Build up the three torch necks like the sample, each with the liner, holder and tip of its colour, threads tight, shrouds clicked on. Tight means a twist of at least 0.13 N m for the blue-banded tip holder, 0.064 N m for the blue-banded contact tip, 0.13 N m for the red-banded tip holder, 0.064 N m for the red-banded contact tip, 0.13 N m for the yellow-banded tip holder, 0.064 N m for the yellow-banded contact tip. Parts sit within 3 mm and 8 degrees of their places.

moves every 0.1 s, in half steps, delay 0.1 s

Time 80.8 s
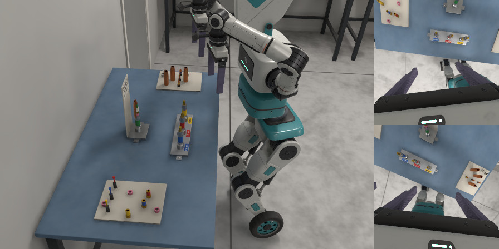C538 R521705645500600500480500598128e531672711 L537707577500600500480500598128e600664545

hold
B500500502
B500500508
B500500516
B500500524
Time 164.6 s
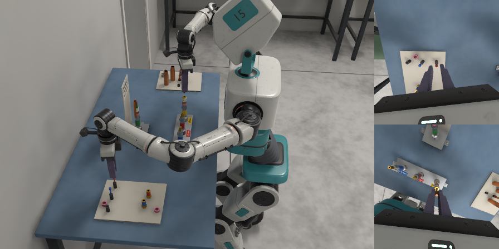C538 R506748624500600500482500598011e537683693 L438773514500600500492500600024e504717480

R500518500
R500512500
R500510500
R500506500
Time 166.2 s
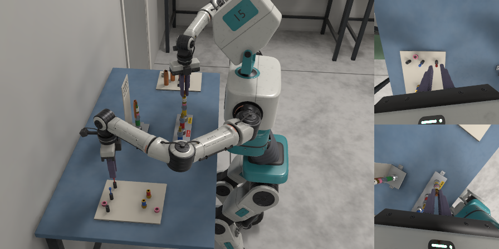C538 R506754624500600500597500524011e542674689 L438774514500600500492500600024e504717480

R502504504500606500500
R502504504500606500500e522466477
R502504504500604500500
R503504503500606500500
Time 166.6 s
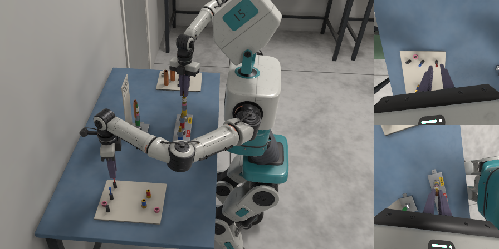C538 R506754624500600500585500447011e547667684 L438773514500600500492500600024e504717480

R503504503502606499500e505492491
R503504503501606497500e497504499
R503504501499606498500e499502498
R503504501500606500500e497500499
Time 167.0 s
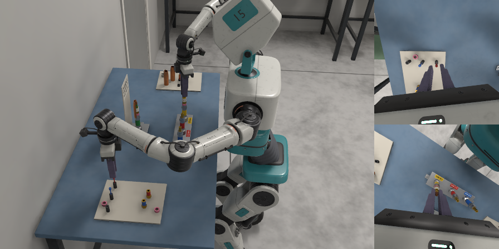C538 R506754624500600500520500402011e549664682 L438774514500600500492500600024e504717480

R503504501500606500500e496502502
R503504501499604498500e499500498
R503504501499604498500e501498497
R503504501499606498500e500500500
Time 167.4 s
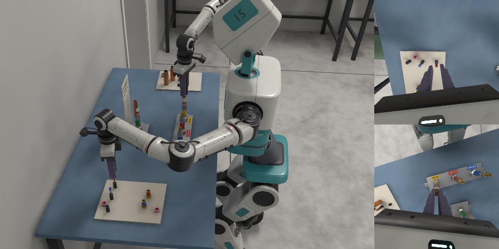C538 R506754624500600500444500417011e549663682 L438773514500600500492500600024e504717480

R503504501499606498500e498502501
R503504501500604500515e503496497
R502504499500588500511
R502504499499566498500
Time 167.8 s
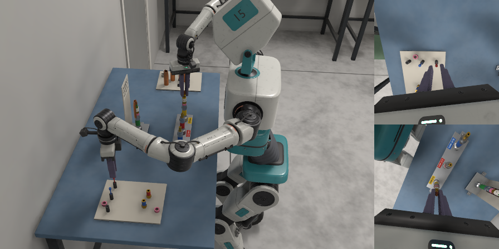C538 R506754624500600500402500481011e549663681 L438773514500600500492500600024e504717480

R502504499500524500500
R500500500500478500500
R500498500500438500500
R500500500500412500500
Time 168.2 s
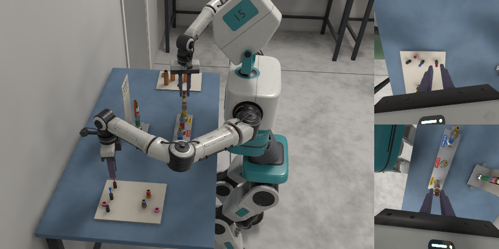C538 R506754624500600500401500485022e550662680 L438773514500600500492500600024e504717480

R500500500500400500500
R500500500500398500500
R500500500500398500500e481530522
R500500500500398500500
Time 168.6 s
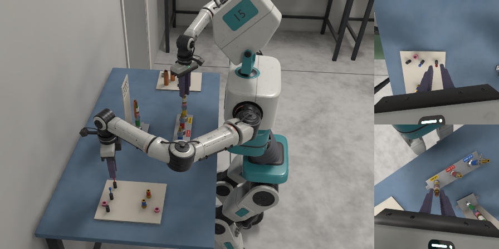C538 R506754624500600500439500421022e545669686 L438773514500600500492500600024e504717480

R500500500500398500500
R500500500500398500500
R500502500500398500500e484526514
R500502500500398500500
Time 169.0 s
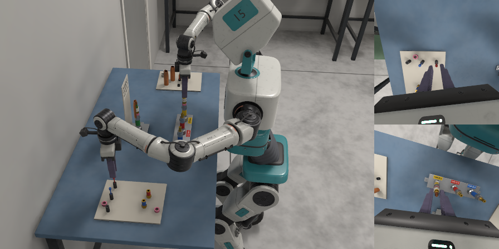C538 R506754624500600500513500401022e541676690 L438773514500600500492500600024e504717480

R500500500500398500500
R500500500500398500500
R500500500500398500500e487524506
R500500500500398500500
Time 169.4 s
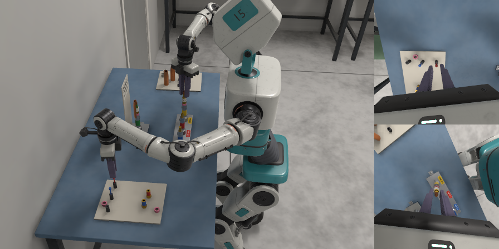C538 R506754624500600500579500439022e537682693 L438773514500600500492500600024e504717480

R500500500500398500500
R500500500502398499500e486524504
R500502500502398499500
R500500500500398500500
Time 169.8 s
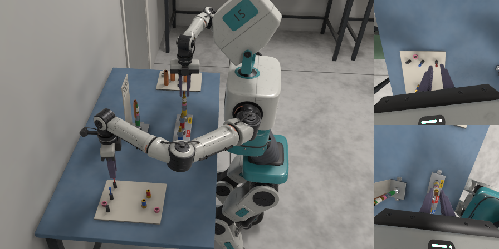C538 R506754624500600500599500513022e534688694 L438773514500600500492500600024e504717480

R500500500500398500500e489522505
R500500500502398499500
R500500500502398499500
R500502500500398500500e492520501
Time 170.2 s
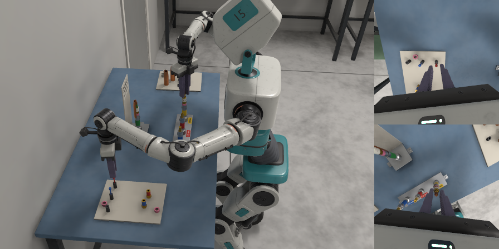C538 R506754624500600500561500579022e531693695 L438773514500600500492500600024e504717480

R500502500500398500500
R500500500500398500500
R500500500500398500500
R500500500502400499478e490516498
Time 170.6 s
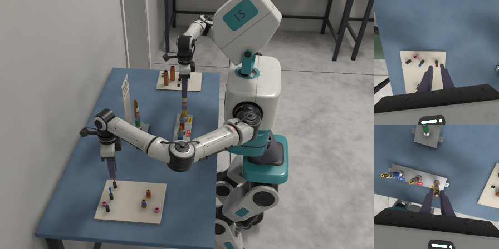C538 R506754624500600500487500599022e529699695 L438773514500600500492500600024e504717480

R500500500502412499500
R500500500500428500500
R500500500500458500500
R500500500500486500500
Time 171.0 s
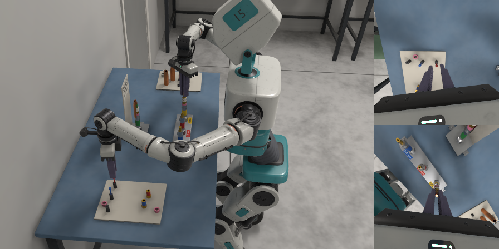C538 R506754624500600500432500574011e527703695 L438773514500600500492500600024e504717480

hold
hold
hold
hold
R500500500500532500500
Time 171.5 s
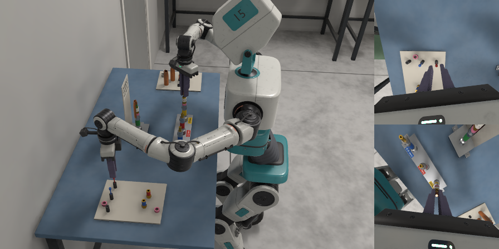C538 R506754624500600500431500572011e527703695 L438773514500600500492500600024e504717480

R500500500500564500500e507484501
R500500500500586500500
R500500500500600500500
R500500500500604500500e512474501
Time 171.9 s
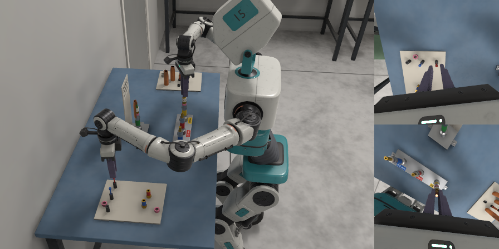C538 R506754624500600500476500597011e528700695 L438773514500600500492500600024e504717480

R500500500500606500500
R501500502500606500500
R501500502500606500500e513476499
R501500502500606500500
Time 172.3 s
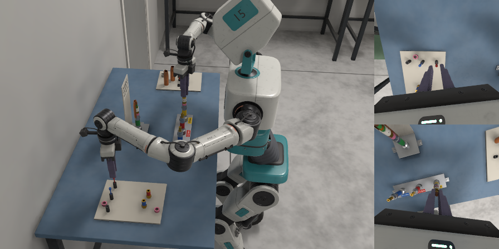C538 R506754624500600500554500584011e531695695 L438773514500600500492500600024e504717480

R501500502500606500500
R501500502500606500500e514472496
R501500502500606500500
R501500502500606500500
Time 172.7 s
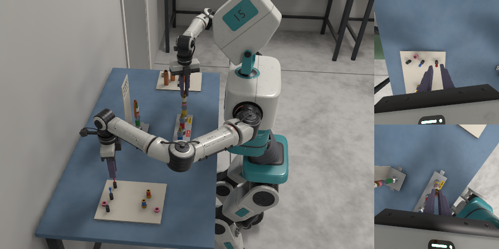C538 R506754624500600500598500519011e533690694 L438773514500600500492500600024e504717480

R501500502500606500500e515472493
R502500504502606499500
R503500503502604499500
R503500503500604500500e516472491
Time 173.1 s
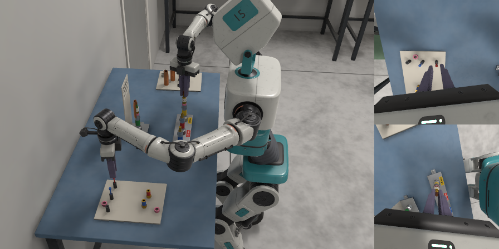C538 R506754624500600500581500441011e536684693 L438773514500600500492500600024e504717480

R503500503500606500500
R503500501502606499500e518468485
R503500501501606497500
R503500501499606498500
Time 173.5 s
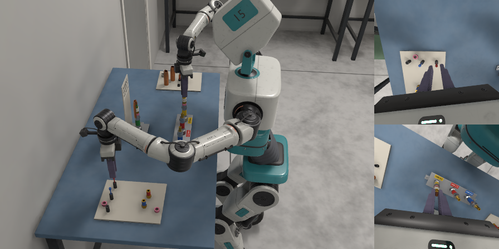C538 R506754624500600500513500401011e540678691 L438774514500600500492500600024e504717480

R503500501500606500500e520466482
R503500501500606500500
R503500501500606500500
R503500501500606500500
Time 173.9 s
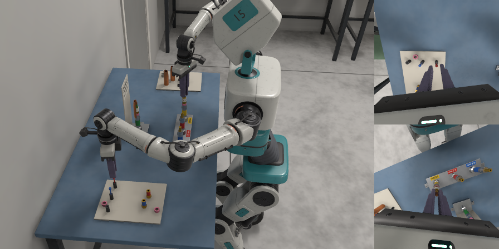C538 R506754624500600500437500423011e544671687 L438773514500600500492500600024e504717480

R503500501500602500514e523464472
R502500499500586500511
R502500499500564500500
R502500499500522500500
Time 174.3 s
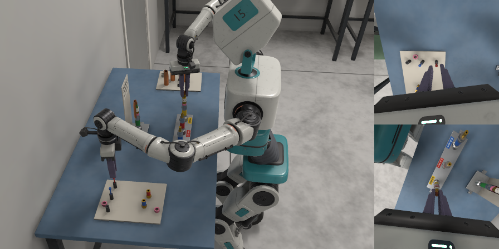C538 R506755624500600500402500482011e549664682 L438773514500600500492500600024e504717480

R502500499500478500500
R500500500500438500500
R498500501500410500500
R500500500500398500500
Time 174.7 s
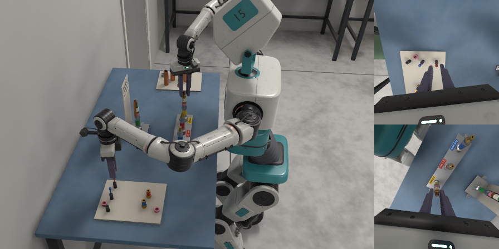C538 R506754624500600500409500458022e548665683 L438773514500600500492500600024e504717480

R500500500500396500500e480530520
R500500500500398500500
R500500500500398500500
R500500500500398500500
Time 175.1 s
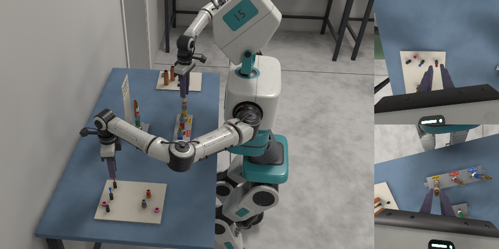C538 R506754624500600500466500406022e543672688 L438773514500600500492500600024e504717480

R500500500500398500500e483528512
R500500500500398500500
R500500500500396500500
R500502500500396500500e484526509
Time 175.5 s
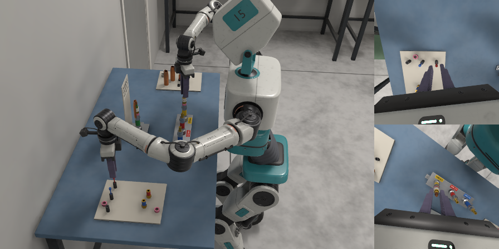C538 R506754624500600500543500410022e539679691 L438773514500600500492500600024e504717480

R500502500500398500500
R500500500500398500500
R500500500500398500500e487524506
R500500500500398500500
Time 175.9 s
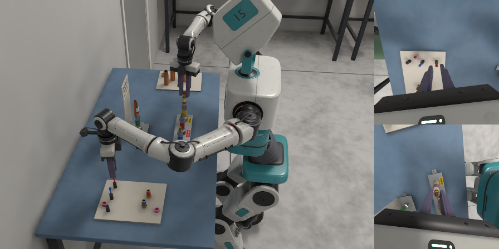C538 R506754624500600500595500467022e536685694 L438773514500600500492500600024e504717480

R500500500502398499500
R500500500502398499500e487522501
R500500500500396500500
R500500500500396500500
